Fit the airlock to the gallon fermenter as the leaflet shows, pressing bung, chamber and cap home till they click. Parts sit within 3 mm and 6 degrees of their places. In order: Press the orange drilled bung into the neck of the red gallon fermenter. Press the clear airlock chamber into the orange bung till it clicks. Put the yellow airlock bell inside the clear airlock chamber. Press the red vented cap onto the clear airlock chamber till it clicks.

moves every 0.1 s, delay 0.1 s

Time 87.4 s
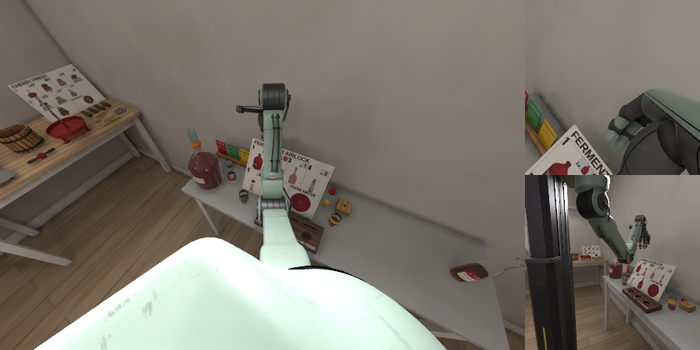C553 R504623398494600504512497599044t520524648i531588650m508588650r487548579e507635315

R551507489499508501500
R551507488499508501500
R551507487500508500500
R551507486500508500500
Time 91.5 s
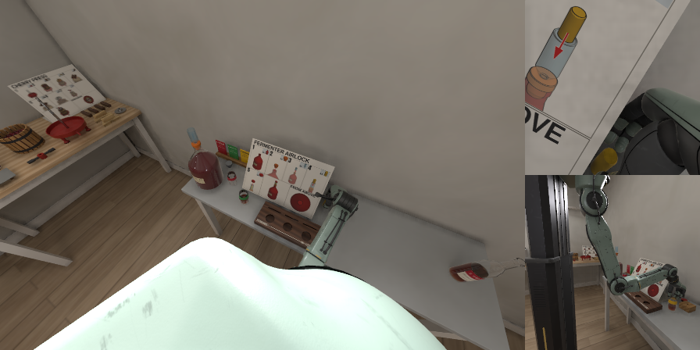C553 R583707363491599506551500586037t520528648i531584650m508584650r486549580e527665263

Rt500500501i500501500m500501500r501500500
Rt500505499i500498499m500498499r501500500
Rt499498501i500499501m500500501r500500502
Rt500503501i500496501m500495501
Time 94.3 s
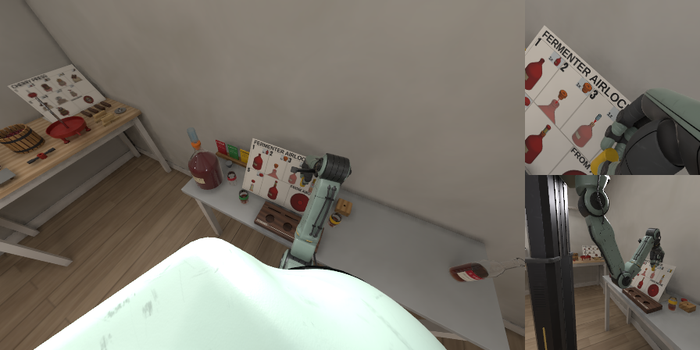C553 R540652361490599502519500598013t520541648i530573650m508573649r487552568e525661278

R453487524500494500500
R453486523501493501500
R453485523501493501500
R454484522501494501500
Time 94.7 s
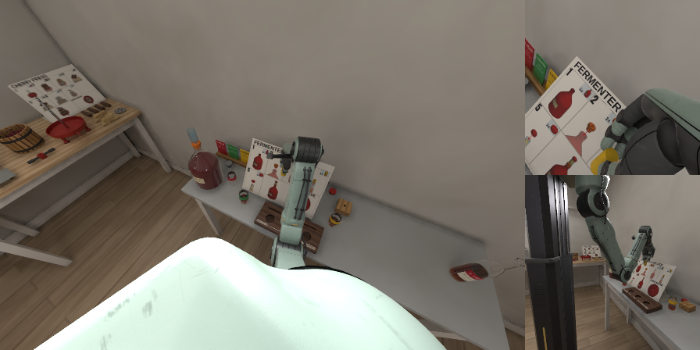C553 R520646372490599501509500600013t520541648i530573650m508573649r487552568e518657288

R454483521
R453482520
R453481519
R454480518500500500500
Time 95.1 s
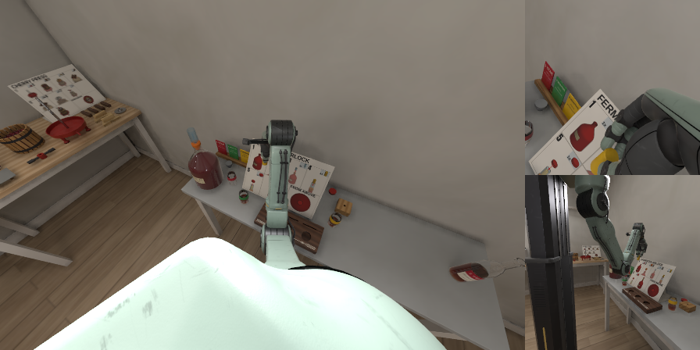C553 R499639381489599501504500600013t520541648i530573650m508573649r487552568e509650298

R454479517
R454478516
R454477516
R454477515
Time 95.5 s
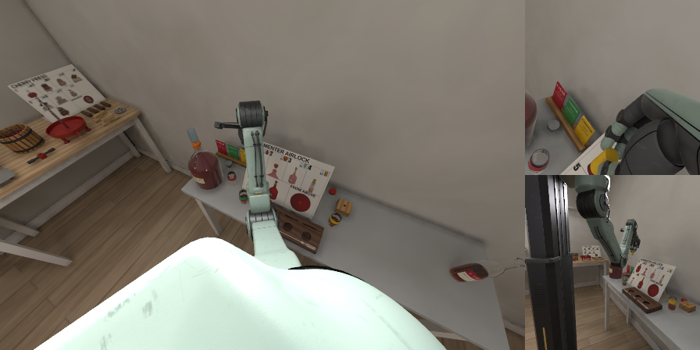C553 R478630389490599500504501600013t520541648i530573650m508573649r487552568e497642308

R454477514
R453477513
R453478513
R452479514
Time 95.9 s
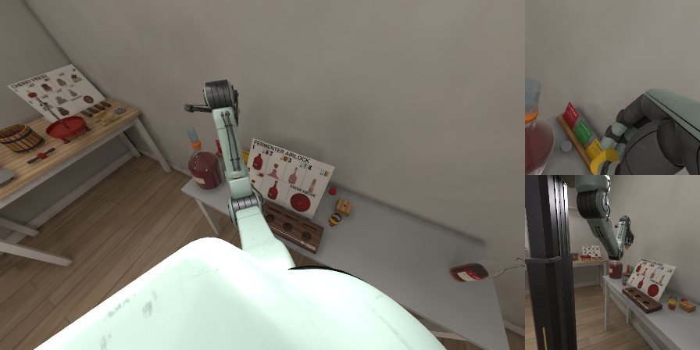C553 R458620395490599500504501600013t520541648i530573650m508573649r487552568e484631315

R451482514
R451485514
R452490514
R456494514
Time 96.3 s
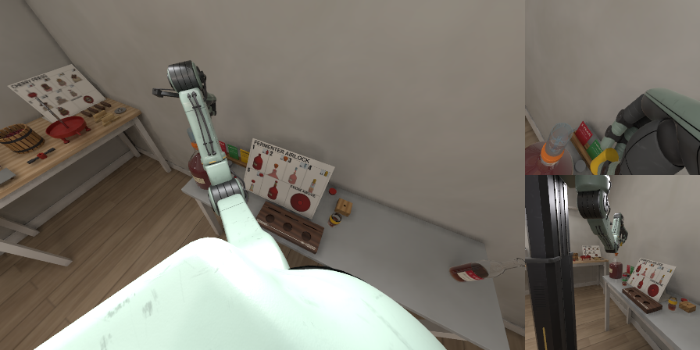C553 R436612401490599500504501600013t520541648i530573650m508573649r487552568e470618319

R466498512
R477501508
R489502504
hold
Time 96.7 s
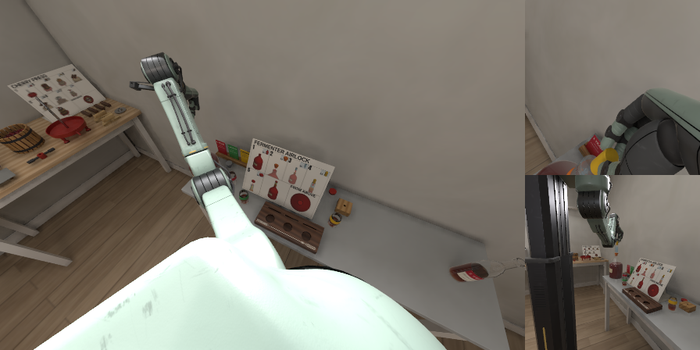C553 R420611406490599500504501600013t520541648i530573650m508573649r487552568e462609319

hold
hold
R500507500502500497500
R499514499503500495500
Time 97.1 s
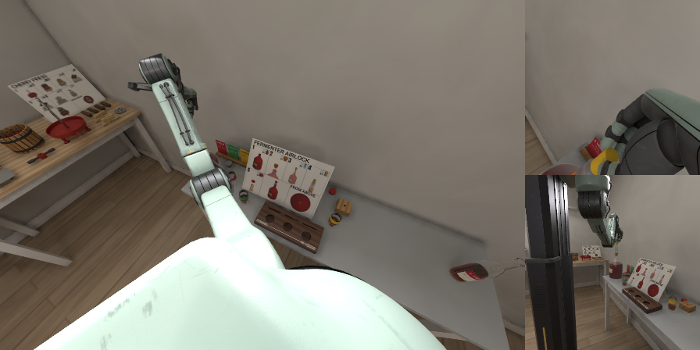C553 R420611407489599500504500600013t520541648i530573650m508573649r487552568e462609319

R498516499502500496500
R500516499
R501516500
R501514500
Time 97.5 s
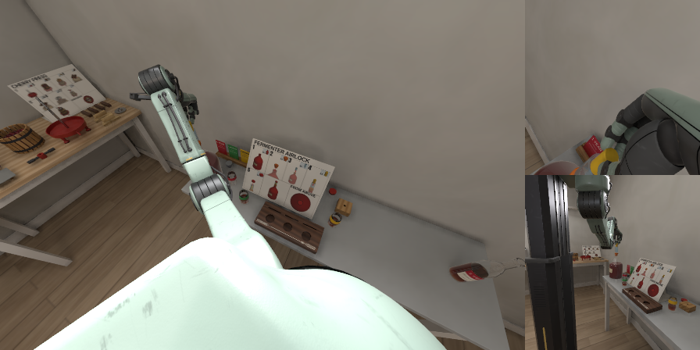C553 R420617406495600503504497600013t520541648i530573650m508573649r487552568e461614316

R500508500
hold
hold
hold
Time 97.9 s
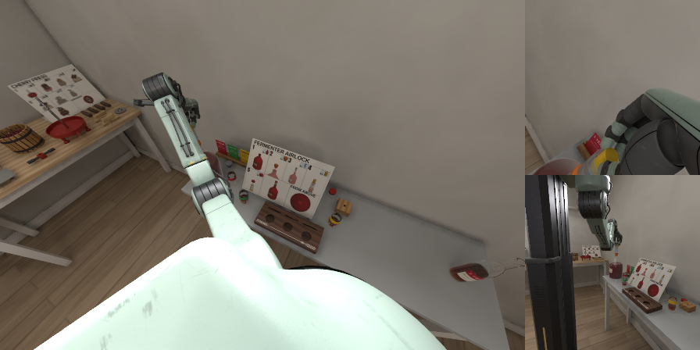C553 R419621407495600503504497600013t520541648i530573650m508573649r487552568e462616315

Rt501515495i499492498m500493497
Rt500505499i500497499m500497499
Rt500499500i500501500m500501500
hold
Rm500501500
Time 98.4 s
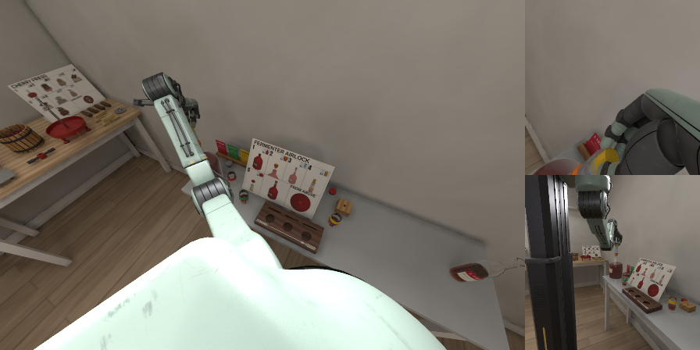C553 R419621407495600503504497600015t519539649i531573650m508574650r487552568e462616315

Rt500500499i500501500
Rt500498500i500503500m500503500
Rt500492500i500507500m500507500r500498503
Rt500490500i500509500m500509500r500497507
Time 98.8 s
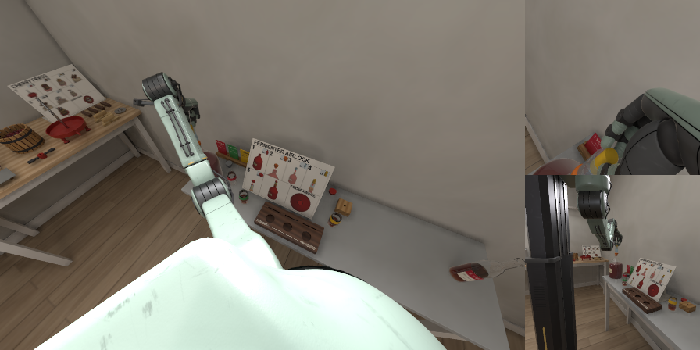C553 R419621407495600503504497600019t519538648i531576650m508576650r487552568e462616315

Rt500493500i500505500m500505500r500497508
Rr500499507
Rr500500505
Rr500500503
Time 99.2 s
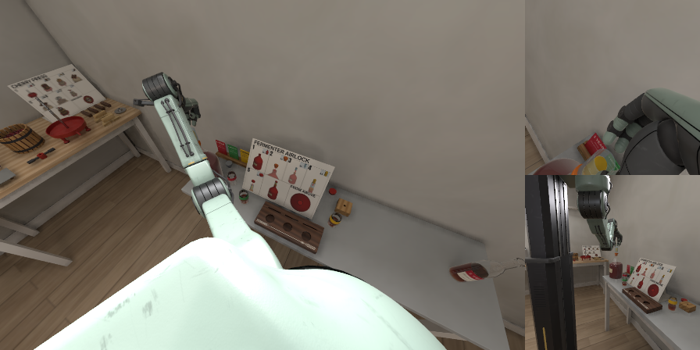C553 R419621407495600503504497600035t519529648i531583650m508583650r487549576e462616315

hold
Rt500501500
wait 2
R509493500500498500500t500496500i500504500m501504500
R519487500501496499500t500498500i500502500m501502500
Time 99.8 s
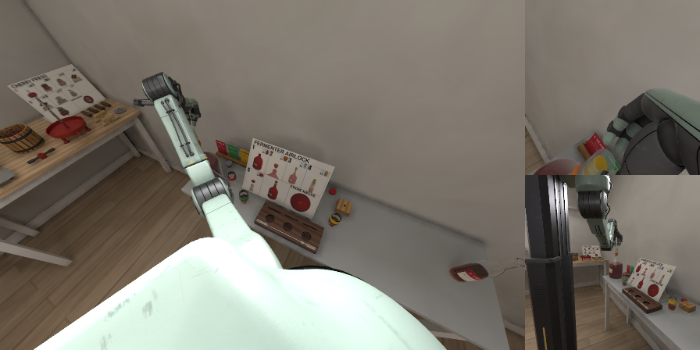C553 R420621406495600503503497600035t519529648i531583650m508584650r487549579e462616315

R534486500501494499500t500495500i500505500m500504500
R547490498500493499500t500493500i500506500m500506500
R554494498500492499500t500491500i500508500m500508500
R555497497500492498500m500506500
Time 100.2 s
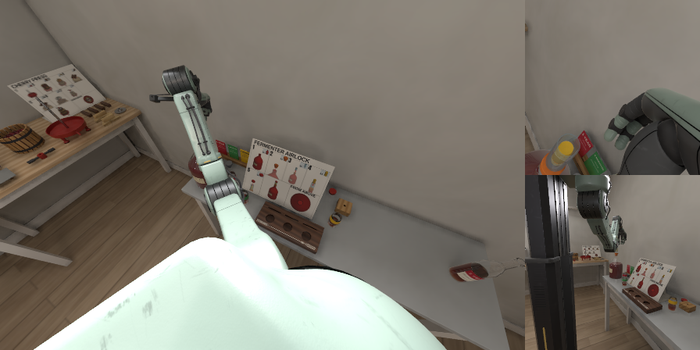C553 R436615406496600504494495600049t519522649i531590650m508590650r487549579e470619318

R556500496500492498500
R555502496500491498500
R555503496500491498500
R556503495499492498500
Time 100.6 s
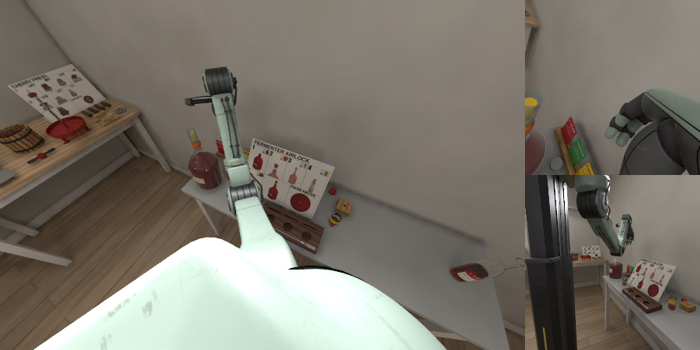C553 R460615405498600505481494598058t519518649i531594650m508595650r487549579e485625320

R556504495499492498500
R555505495500491498500
R554505494500491499500
R554506493500492499500
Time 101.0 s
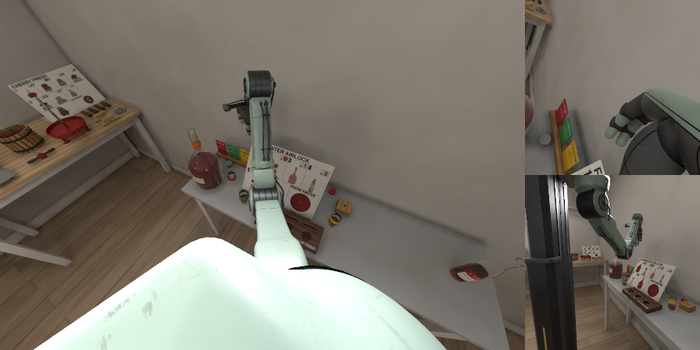C553 R485617403500600506468495594058t519517649i531594650m508595650r487549579e501629320

R555506493500492498500
R555507494500492498500
R554508493500492498500
R554509492500492498500
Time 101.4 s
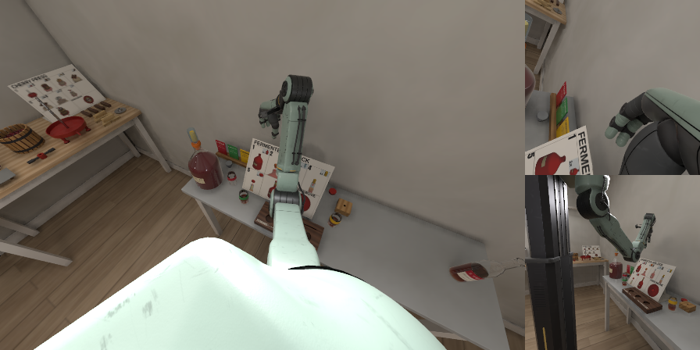C553 R509620400502600507456495590058t519517649i531594650m508595650r487549579e517631318

R554509492500492499500
R553509492500491499500
R553510492501491498500
R553511491501492498500
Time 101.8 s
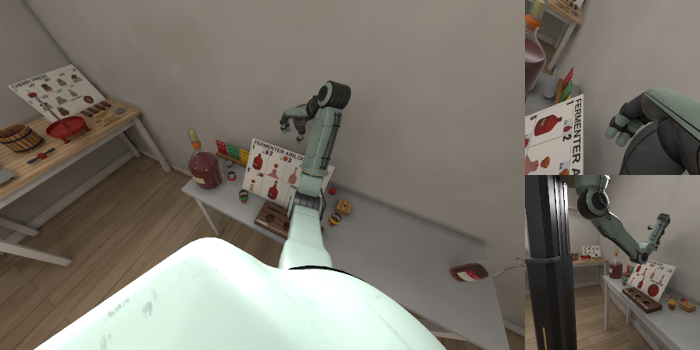C553 R533624397503600508444495583058t519517649i531594650m508595650r487549579e532631315

R553513490500492498500
R552515490500492498500
R551518490500492498500
R550520490501492498500
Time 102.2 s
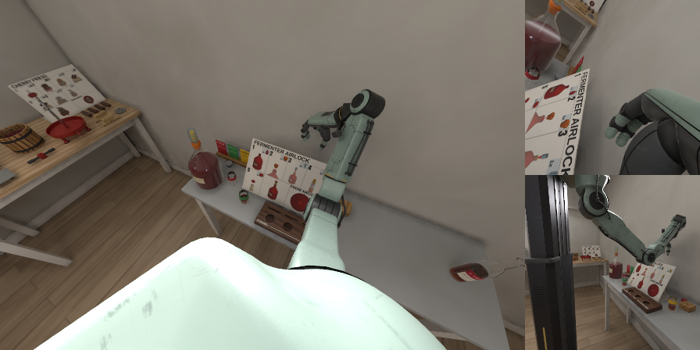C553 R556631392505599509434496575058t519517649i531594650m508595650r487549579e545630311

R548523490501492498500
R546527489500492498500
R543532490500492498500
R539536491501492498500
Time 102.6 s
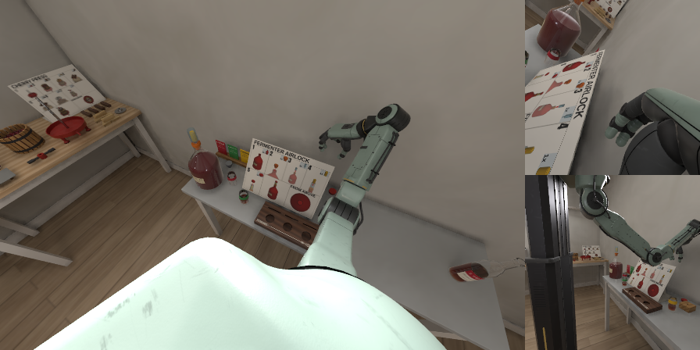C553 R577642388506599510424497566058t519517649i531594650m508595650r487549579e556628306

R535541492501492498500
R531544493501492498500
R526545495501492498500
R522543497501492497500
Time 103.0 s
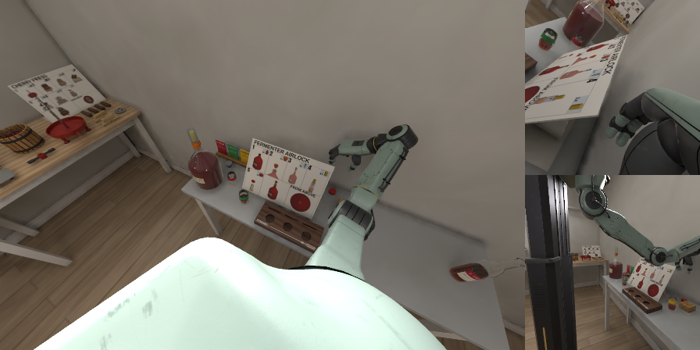C553 R592661385506599512417498555058t519517649i531594650m508595650r487549579e563626302

R515534498501494497500
R509523499500497498500
R505511500500499499500
hold
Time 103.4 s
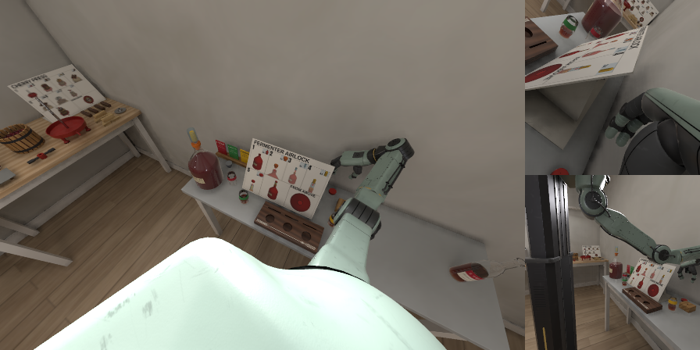C553 R598674384507599513413500549058t519517649i531594650m508595650r487549579e566623302

hold
hold
hold
R499504500e500504500
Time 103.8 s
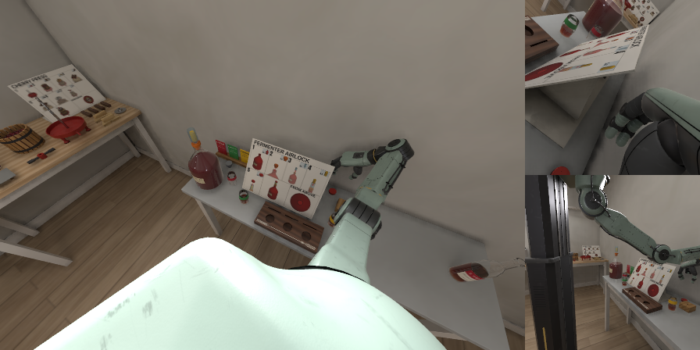C553 R598674384507599513413500549058t519517649i531594650m508595650r487549579e566623302

R500511500e500511500
R500518500e500518500
R500523500e500521500
R500524500e500520500
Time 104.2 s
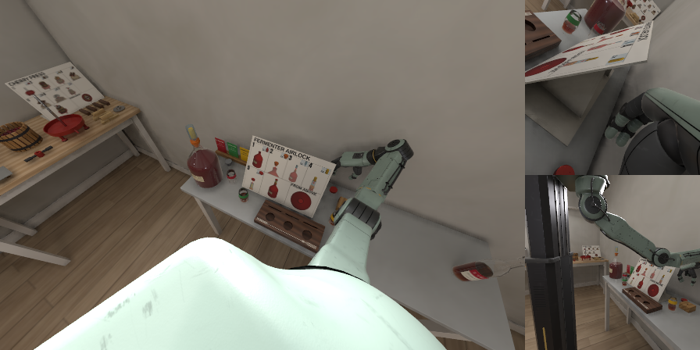C553 R598675384507599513413500549058t519517649i531594650m508595650r487549579e566622302

R500522500e500519500
R500519500e500519500
R500518500e500520500
R500519500e500520500
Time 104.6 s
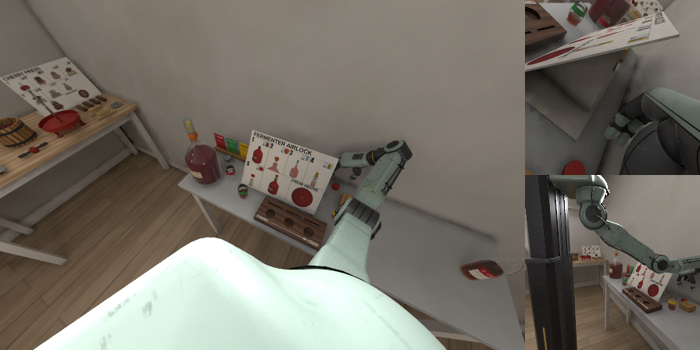C553 R598676384507599513413500549058t519517649i531594650m508595650r487549579e566622302

R500519500e500520500
R500520500e500520500
R500519500e500520500
R500515500e500520500
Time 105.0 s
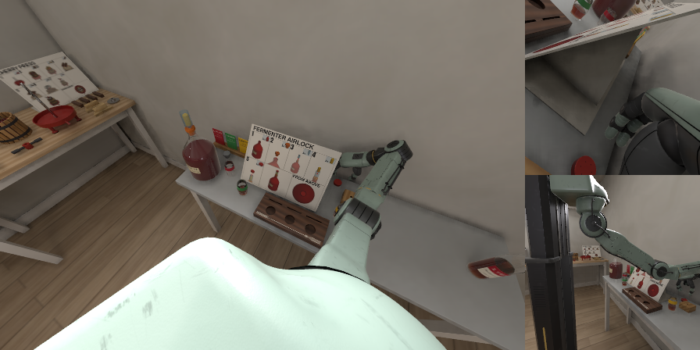C553 R598676384507599513413500549058t519517649i531594650m508595650r487549579e566622302

R500507500e500513500
hold
hold
hold
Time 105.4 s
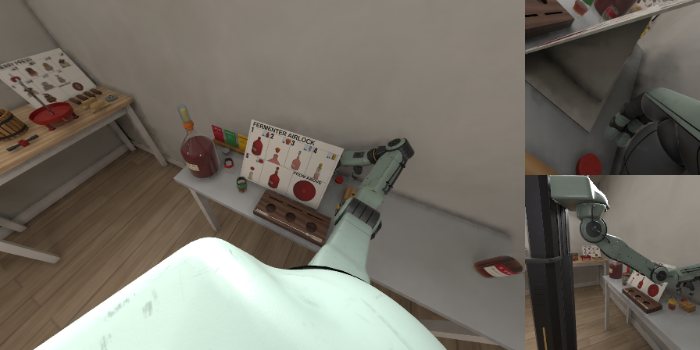C553 R598674384507599513413500549058t519517649i531594650m508595650r487549579e566623302

hold
R501510501
R502518502t500501500
R502521502i500499500m500499500
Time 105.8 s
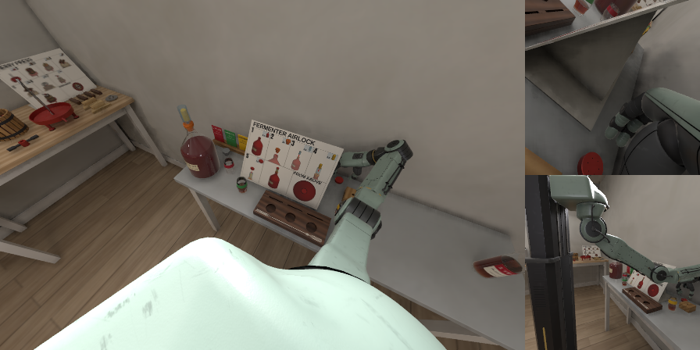C553 R598677385507599513413500549058t519517649i531594650m508595650r487549579e566623302

R501520502t500503500i500498500m500498500
R501518501t501503500
R500515500t501510499i499496499m500496499r500500498
R500508500t500501500i500499500m500499500r500500501
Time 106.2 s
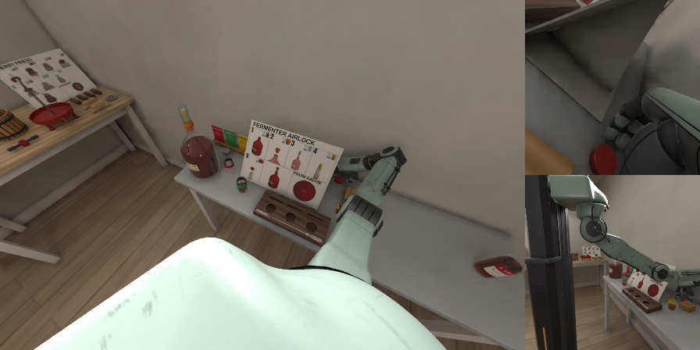C553 R599685385507599513413500549053t519521648i531592650m508593650r487549579e567621303

R500503500r500500501
hold
hold
Rt500503500i500497500m500496500
Rt500507500i500494500m500493500
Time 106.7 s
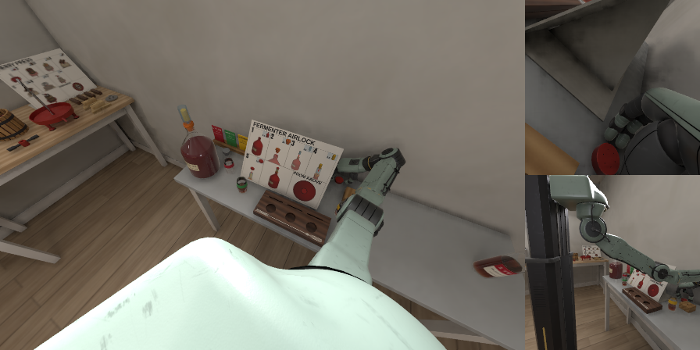C553 R599686385507599514413499549051t519521648i531591650m508592650r487549580e567620304

Rt500510500i500490500m500490500
Rt500511500i500488500m500490500
Rt500508500i500489500m500495500
Rt501508498i499498499m500495498r500500499
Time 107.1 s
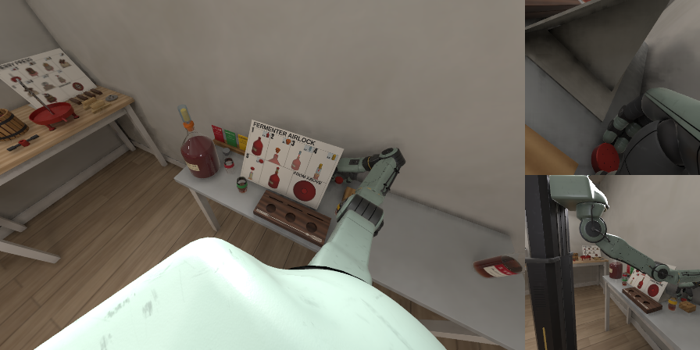C553 R599686386507599514413499549035t520529649i531584650m508583651r487549580e567620304

Rt502521493i498493497m499490495r500500496
Rt503530490i498488496m499485494
R500500499r500500496
R500497499t502529491i498485496m500483494r500500497
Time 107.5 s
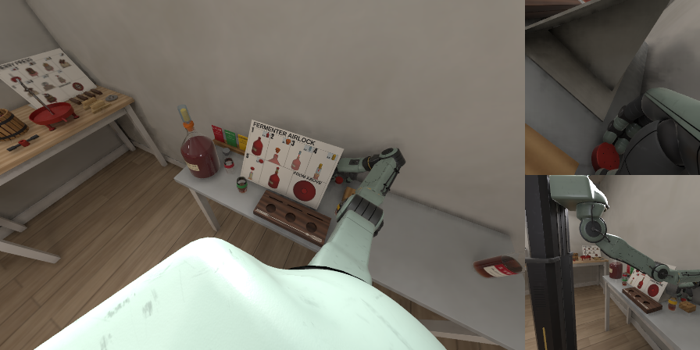C553 R599686385507599514413499549032t520532648i531584650m507582650r487549576e567620304

R499491498t502526492i499486497m500485495r500500497
R498484497t501520495i499490498m500489497r500501497
R498486496t502521494i498488497m500490496r500501497
Rt502524493i498486497m500488496r500501497
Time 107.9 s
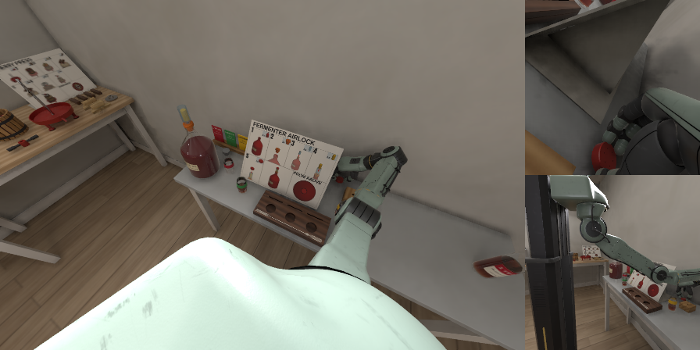C553 R598682384508599514413500549031t519532648i532584650m507580650r487549572e566623302

Rt502522494i498487497m500489496r500501497
Rt502519494i498489497m500490496r500501497
Rt503519495r500501498
R499497500r500501499
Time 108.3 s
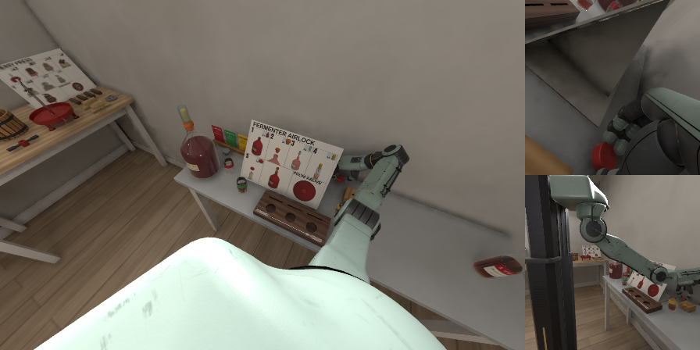C553 R598681384507599513413500549031t519532648i531584650m508580650r487551568e566624302

R500492500e500493500
R500486500e500484500
R500479500e500479500
R499474499e500479500
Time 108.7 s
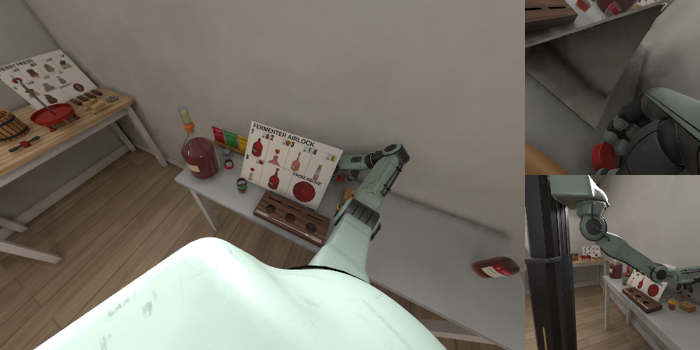C553 R598680384507599513413500549031t519532648i531584650m508580650r487551567e566624302

R500473500e500478500
R500477500e500478500
R500480500e500479500
R500480500e500479500
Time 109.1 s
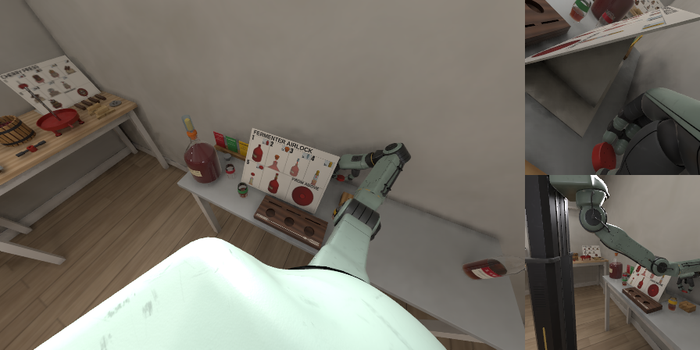C553 R598679384507599513413500549031t519532648i531584650m508580650r487552567e566624302

R500480500e500479500
R500479500e500479500
R500481500e500480500
R500486500e500480500
